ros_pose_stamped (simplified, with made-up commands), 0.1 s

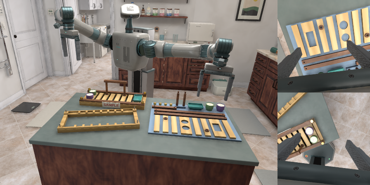R 603 1 318, 0 0 -100, 0 -100 0, 128. L 335 831 201, 11 -1 -99, 46 -88 6, 128. Base. Camera 1325 1126 636, -72 -57 -40, -63 78 2
right_pose: {position: {x: 0.6029, y: 0.0014, z: 0.3176}, orientation: {x: 1.000, y: 0.000, z: -0.001, w: 0.001}}
right_gripper: {position: 0.1280}
left_pose: {position: {x: 0.3345, y: 0.8312, z: 0.2014}, orientation: {x: 0.969, y: 0.240, z: 0.050, w: 0.018}}
left_gripper: {position: 0.1280}
base: {forward: 0.0000, left: 0.0000, turn_left: 0.000}

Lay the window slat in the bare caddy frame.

right_pose: {position: {x: 0.6030, y: 0.0013, z: 0.3176}, orientation: {x: 1.000, y: 0.000, z: -0.001, w: 0.000}}
left_pose: {position: {x: 0.3260, y: 0.8577, z: 0.1778}, orientation: {x: 0.966, y: 0.257, z: 0.029, w: 0.012}}
base: {forward: 0.0001, left: 0.0000, turn_left: 0.000}
